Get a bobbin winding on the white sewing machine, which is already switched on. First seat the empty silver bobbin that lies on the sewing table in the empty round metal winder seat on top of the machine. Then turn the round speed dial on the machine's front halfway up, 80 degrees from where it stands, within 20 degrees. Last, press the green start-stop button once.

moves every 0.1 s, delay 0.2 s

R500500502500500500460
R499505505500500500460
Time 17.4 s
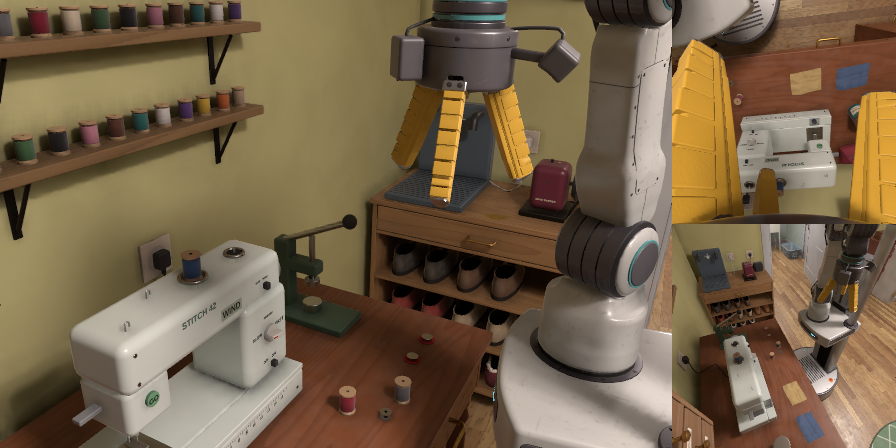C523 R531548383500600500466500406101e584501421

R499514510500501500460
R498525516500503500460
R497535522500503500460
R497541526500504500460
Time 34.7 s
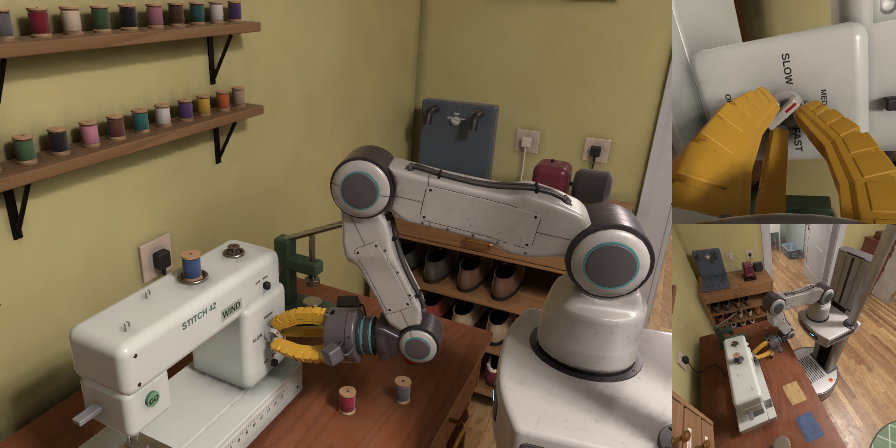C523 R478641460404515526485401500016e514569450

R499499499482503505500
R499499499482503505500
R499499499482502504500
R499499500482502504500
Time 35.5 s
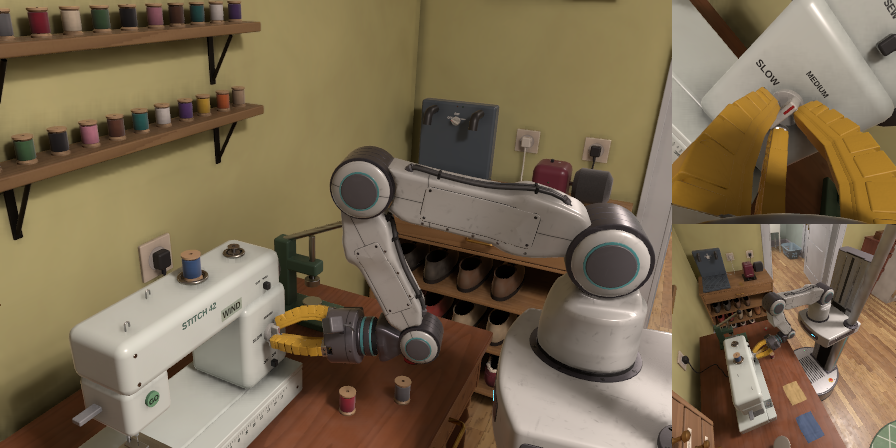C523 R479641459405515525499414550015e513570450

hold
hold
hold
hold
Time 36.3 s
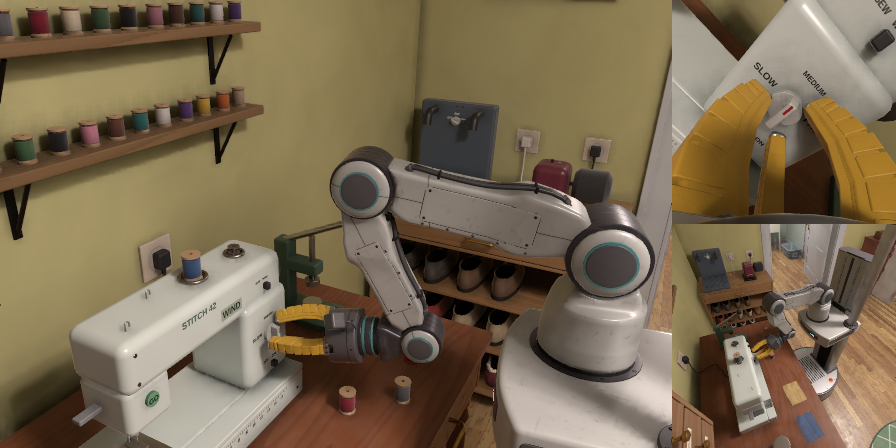C523 R479640459404515525501415553034e513569450

R508499496499500497500
R514497489498498495466
R510496475496495495500
R500496463494492496500
R488495457492491497500
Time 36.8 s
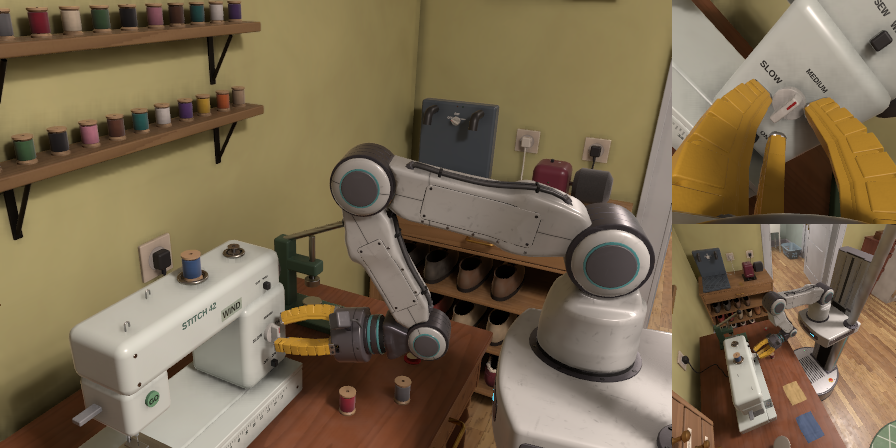C523 R482640456405519524496416554034e514568449

R479495456490491498500
R475496456488492499500
R474496456488492498500
R474495456488493497500
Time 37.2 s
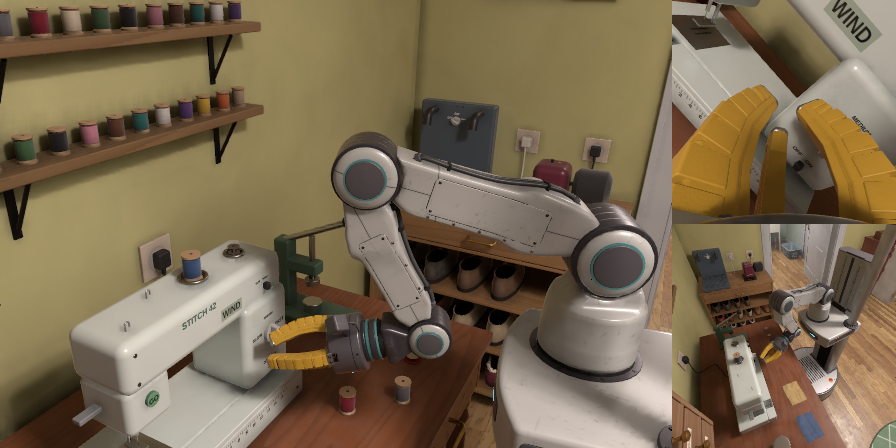C523 R478638439404526509485423562017e513560436

R475495456488494496500
R475495456489494496500
R474495457489495496500
R472495460489496495500
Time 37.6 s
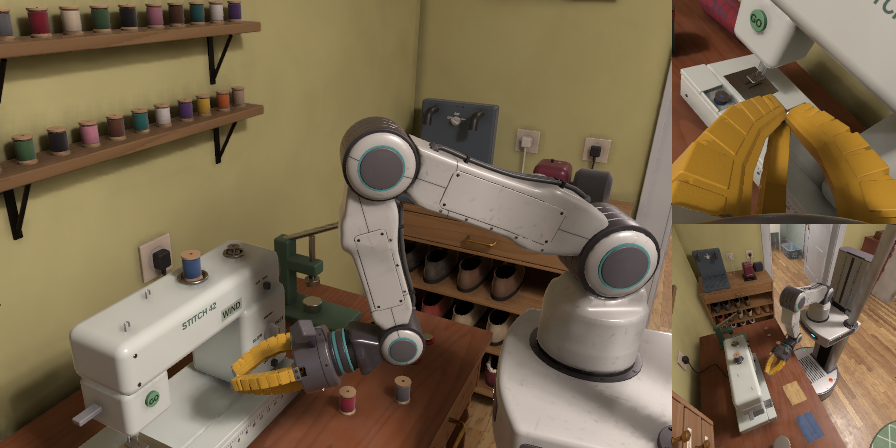C523 R466636420405530494475437573001e516552423

R471495467490498496500
R472497485494500497500
R475499502498502499500
R483499508
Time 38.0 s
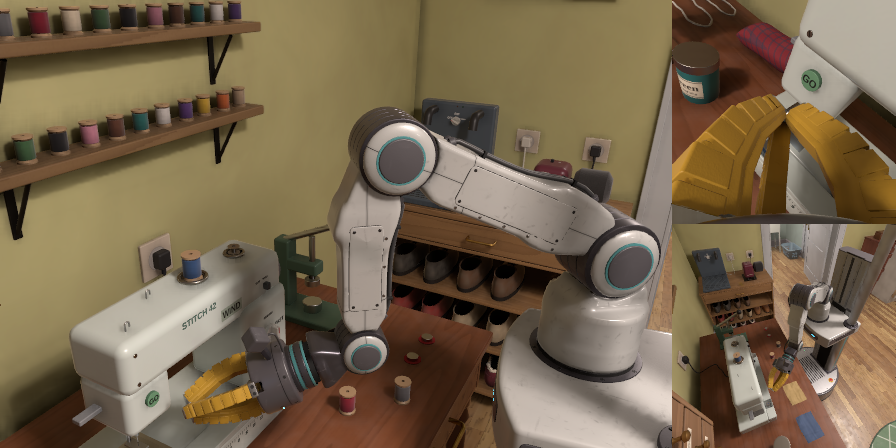C523 R453634403407533483468451581001e519548415

R490500507500501500500
R492500507500501500500
R493500506500501500500
hold
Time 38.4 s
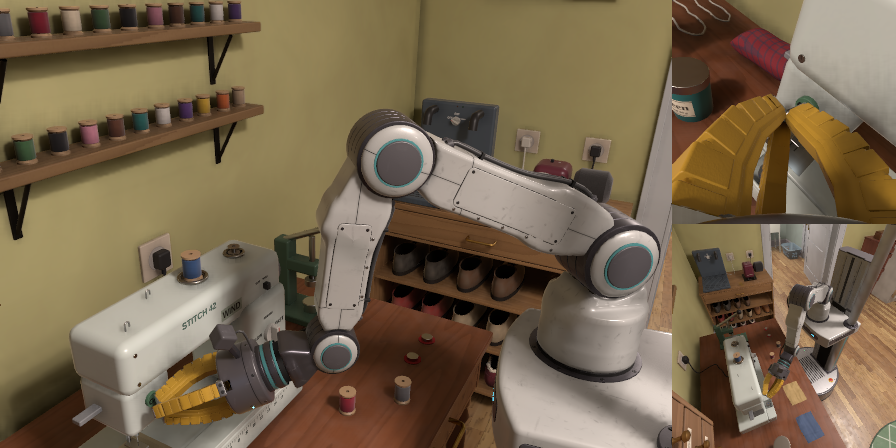C523 R445634404407534485469453583001e518549416

R497500504
hold
hold
hold
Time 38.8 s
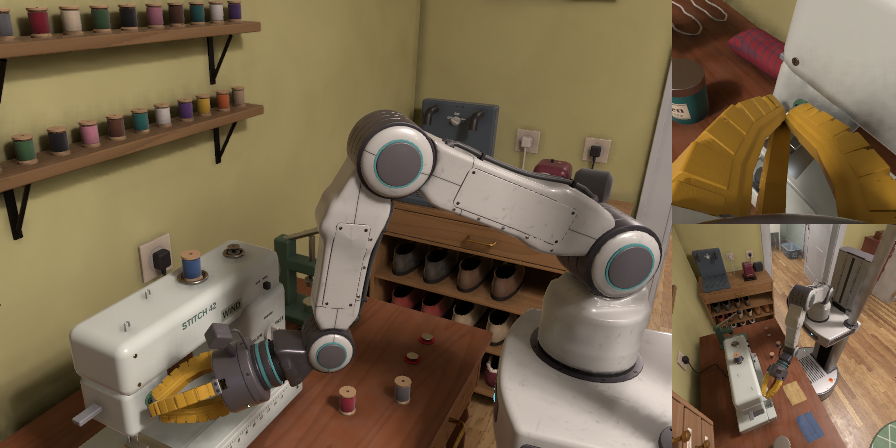C523 R444634404407534485470453583001e518549416

hold
hold
hold
R495500505
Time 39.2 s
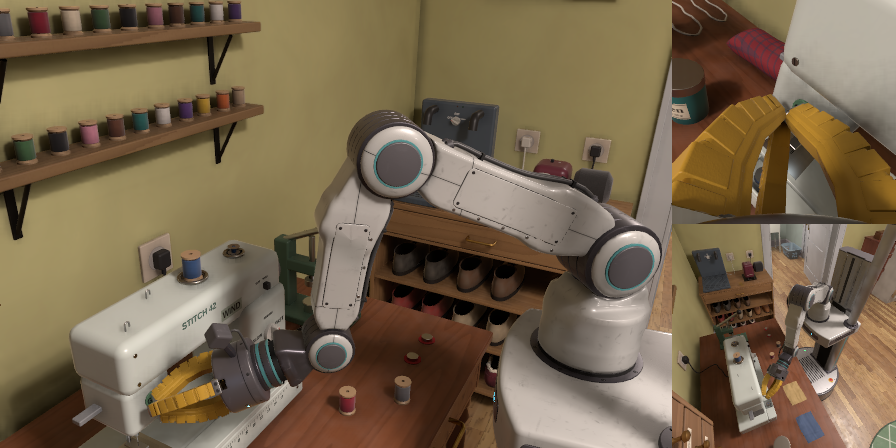C523 R444634404407534485470453583001e518549416

R494500505500501500500
hold
R495500505
hold
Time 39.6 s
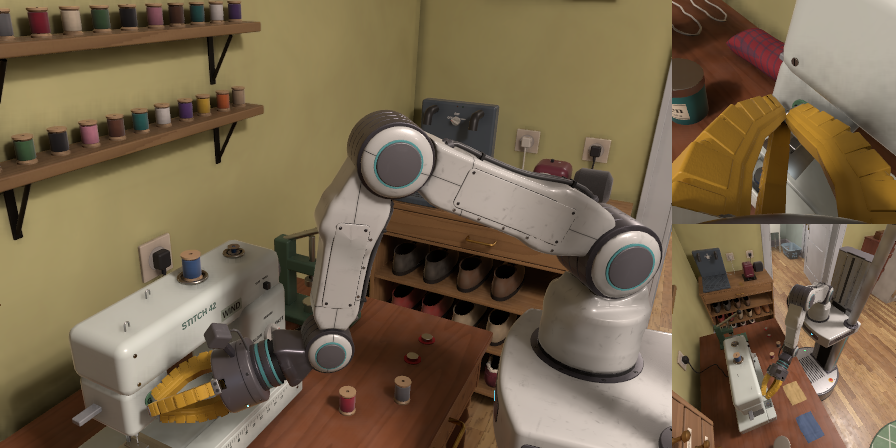C523 R444634404407534485470453583001e518549417

hold
hold
hold
hold
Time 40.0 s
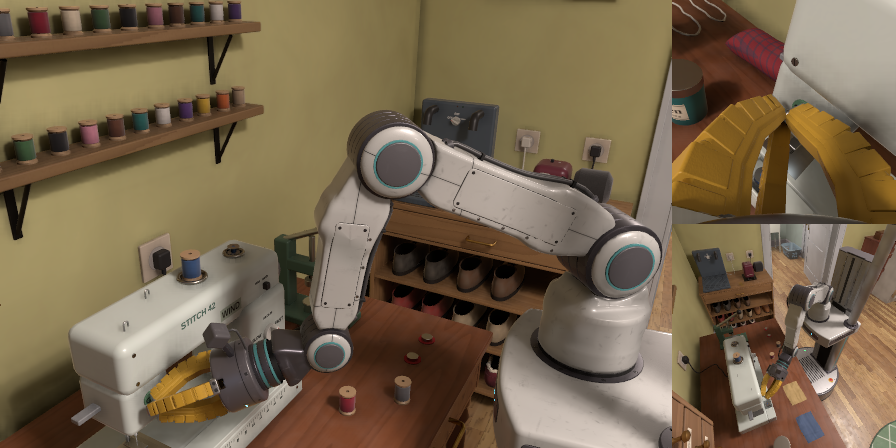C523 R443634404407534485470453583001e518549417

hold
R506500499500499500500
R517499493500498499540
R531492486500496496540
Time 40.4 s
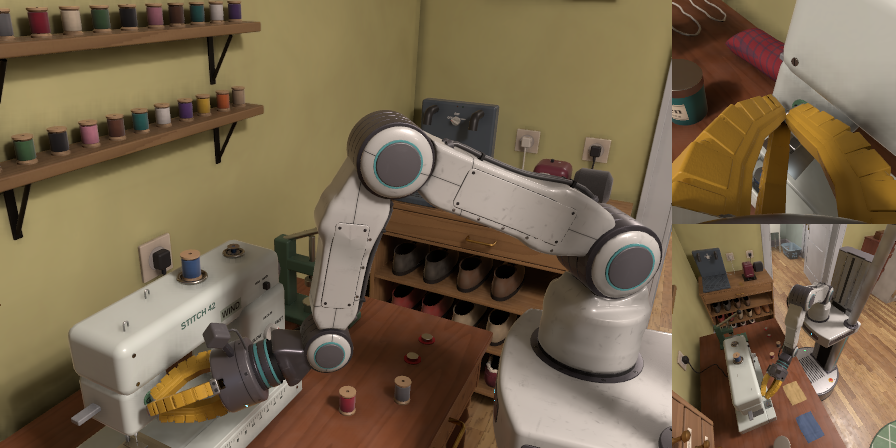C523 R443634404407534485470453583001e518549417

R541485480501494492540
R544480478503493490540
R542480478503493489540
R532483484502495491540
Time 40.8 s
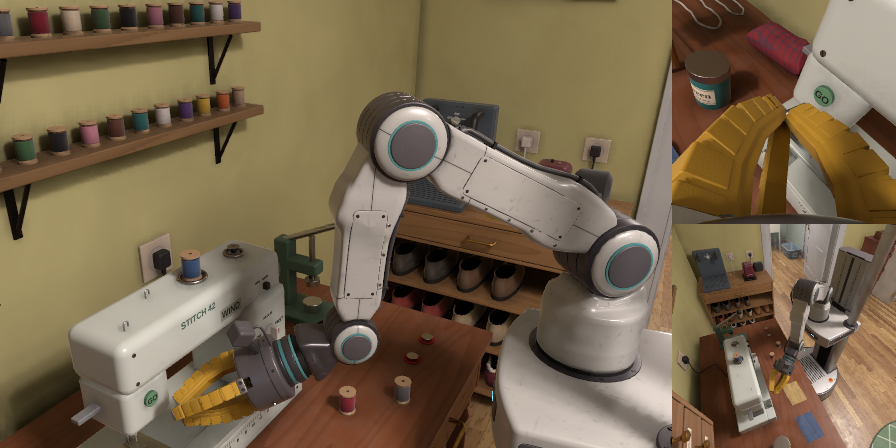C523 R455631399410540481462454581001e523541413

R522489489501496493540
R511495494501498496540
R504498498500499499540
R501500500500500500540
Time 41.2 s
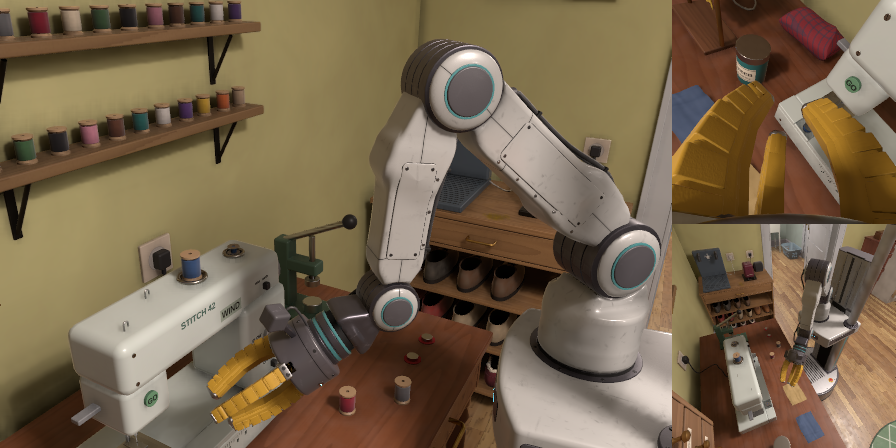C523 R470624391418552476450457576034e535527411

R500500501500500500540
R500499501500500500540
hold
hold
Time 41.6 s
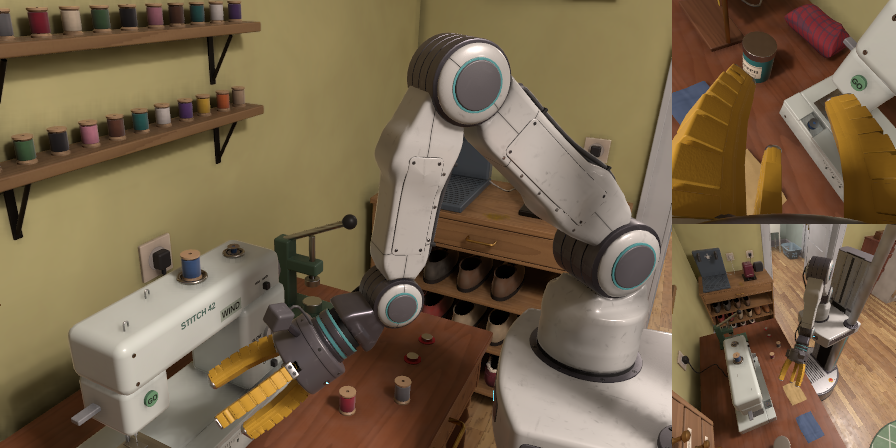C523 R471623390419553475449458575069e536526411

hold
hold
hold
hold
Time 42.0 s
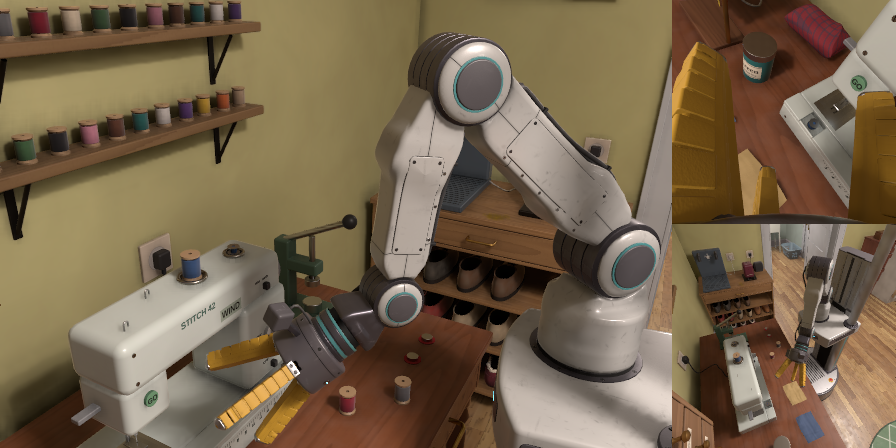C523 R471623390419553475449458575100e536526411

hold
hold
hold
hold
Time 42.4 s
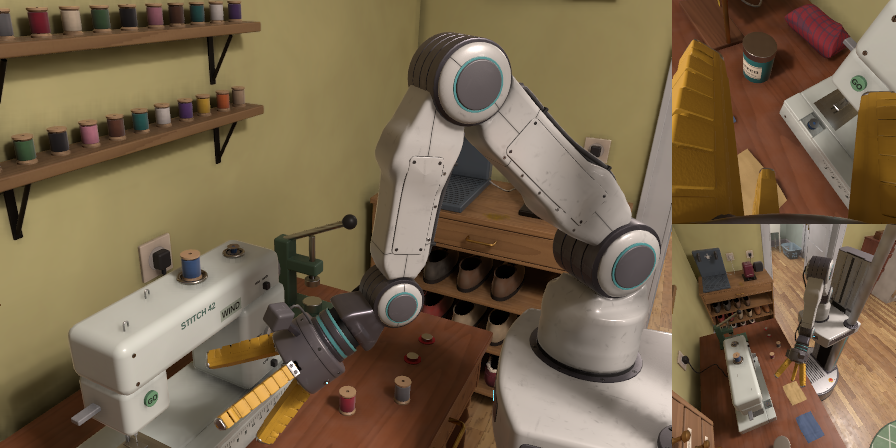C523 R471623390419553475449458575100e536526411

hold
hold
hold
hold
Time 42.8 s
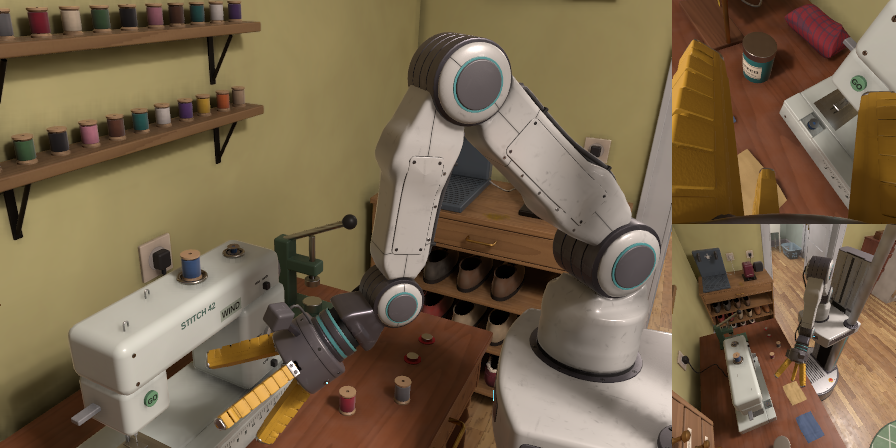C523 R471623390419553475449458575100e536526411

hold
hold
hold
hold
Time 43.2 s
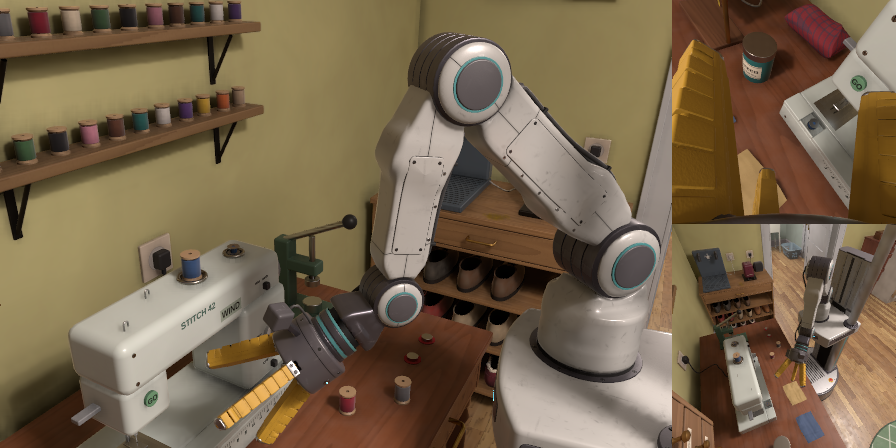C523 R471623390419553475449458575100e536526411

hold
hold
hold
hold
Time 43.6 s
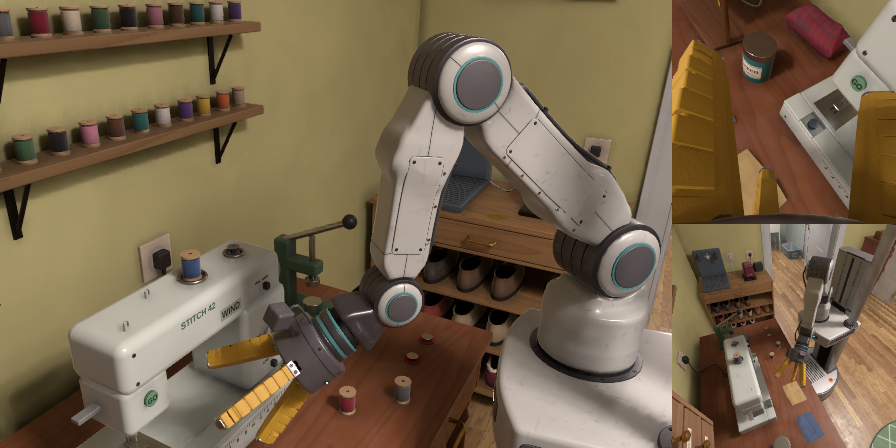C523 R471623390419553475449458575100e536526411

hold
hold
hold
hold
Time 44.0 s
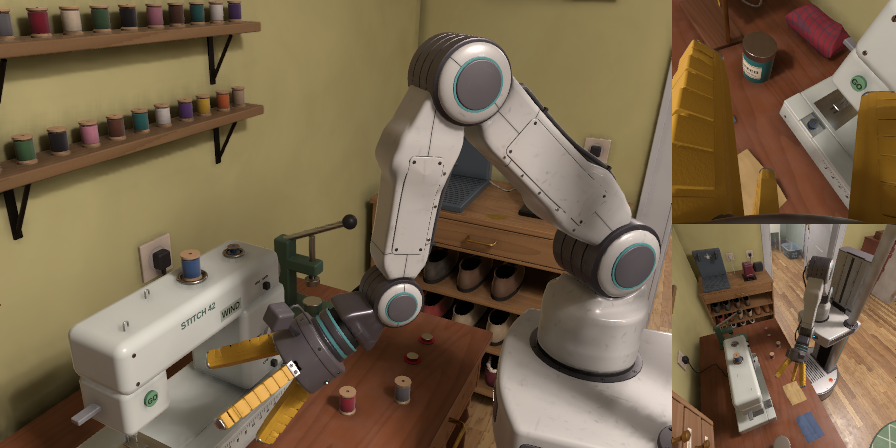C523 R471623390419553475449458575100e536526411

hold
hold
hold
hold
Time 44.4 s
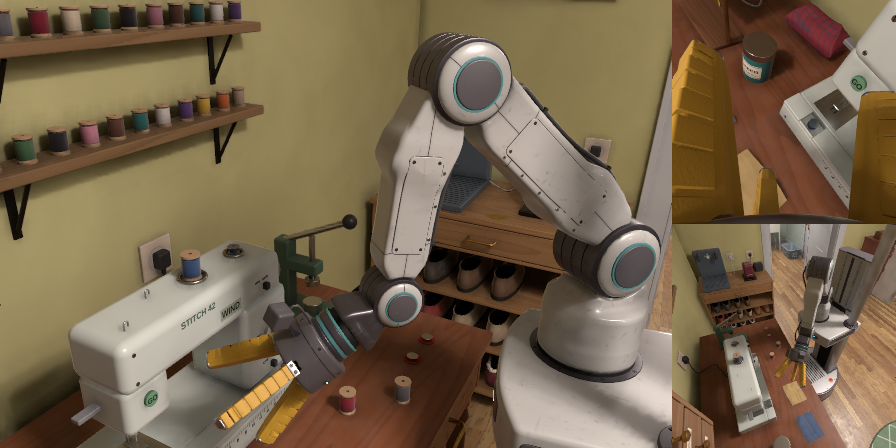C523 R471623390419553475449458575100e536526411

hold
hold
hold
hold
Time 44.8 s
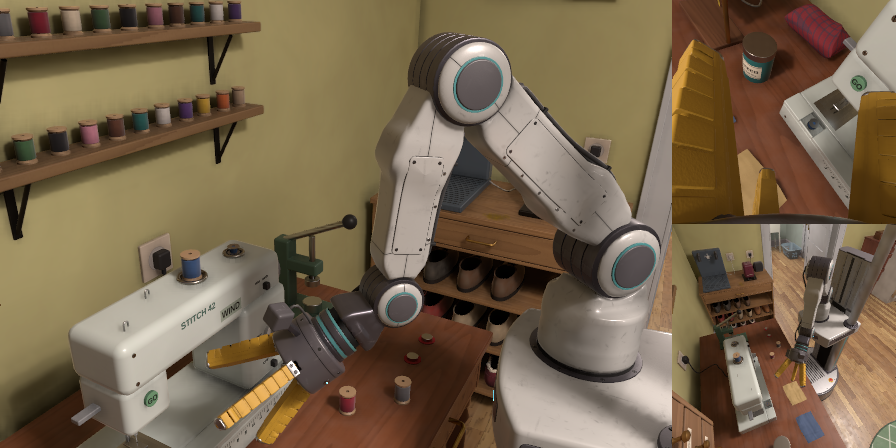C523 R471623390419553475449458575100e536526411

hold
hold
hold
hold
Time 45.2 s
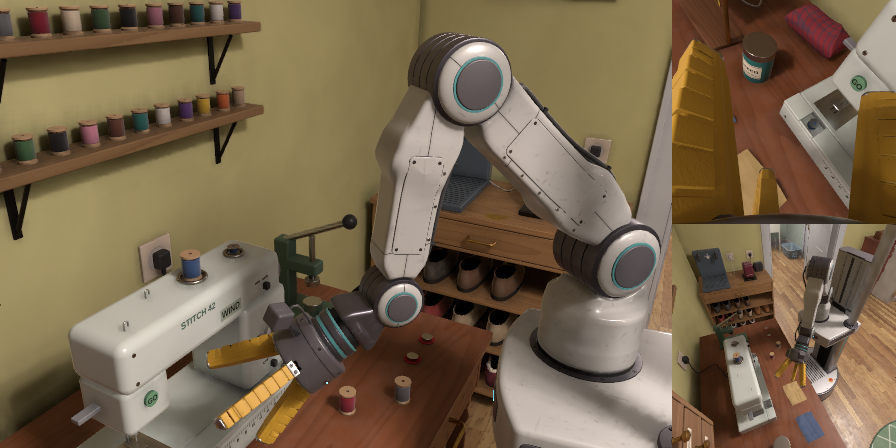C523 R471623390419553475449458575100e536526411

hold
hold
hold
hold
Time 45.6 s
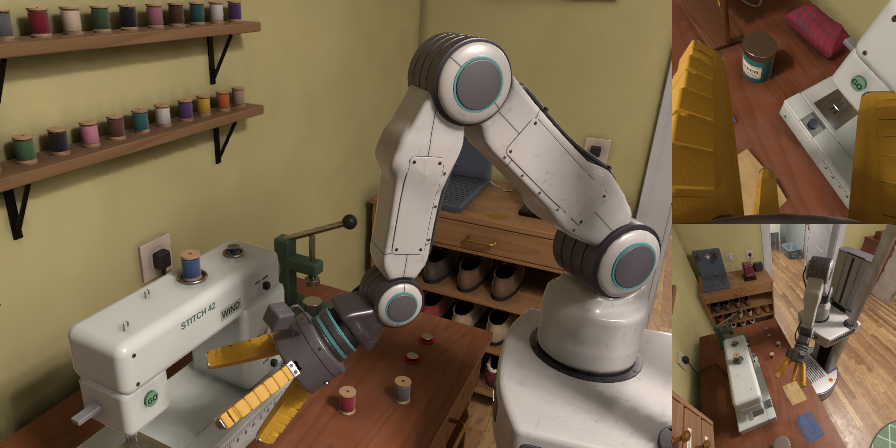C523 R471623390419553475449458575100e536526411

hold
hold
hold
hold
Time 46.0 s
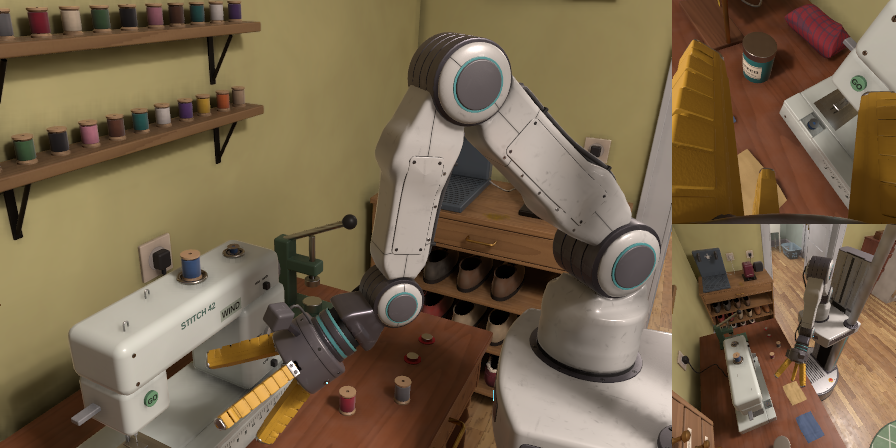C523 R471623390419553475449458575100e536526411

hold
hold
hold
hold
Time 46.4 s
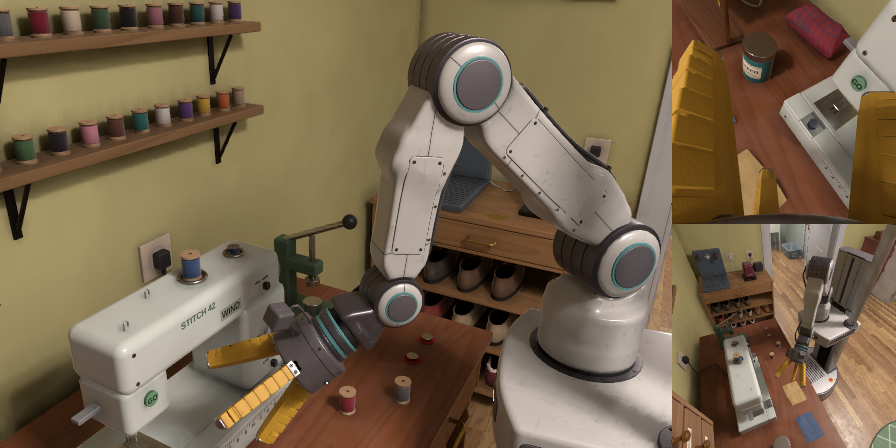C523 R471623390419553475449458575100e536526411

hold
hold
hold
hold
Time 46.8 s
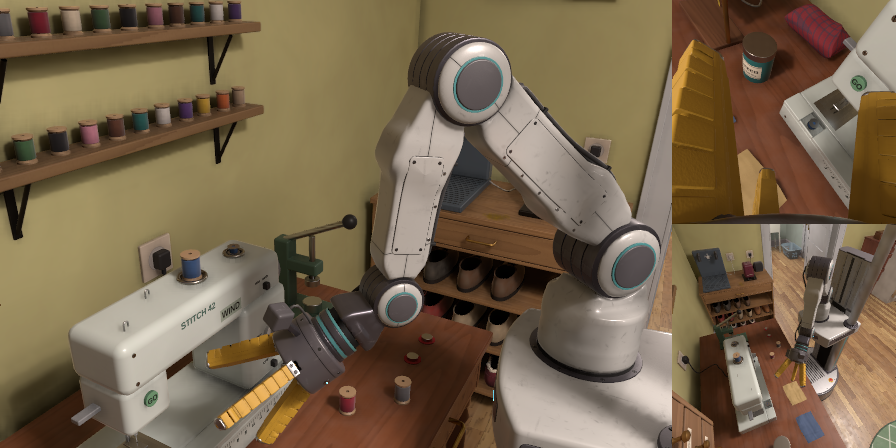C523 R471623390419553475449458575100e536526411

hold
hold
hold
hold
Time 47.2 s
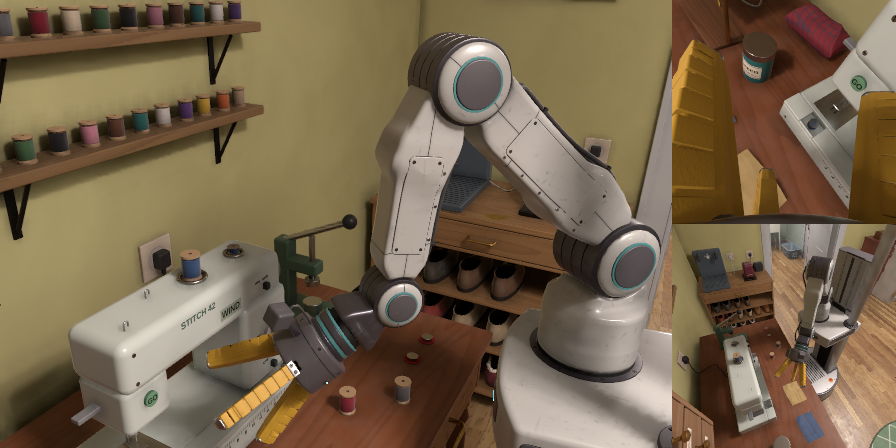C523 R471623390419553475449458575100e536526411

hold
hold
hold
hold
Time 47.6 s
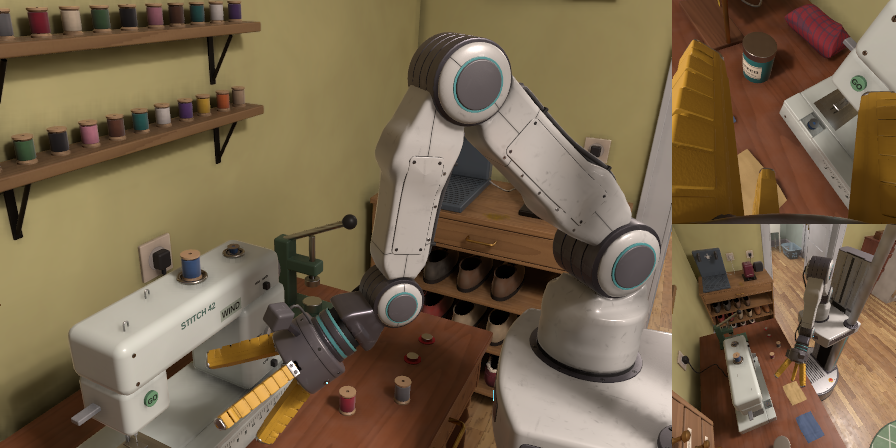C523 R471623390419553475449458575100e536526411

hold
hold
hold
hold
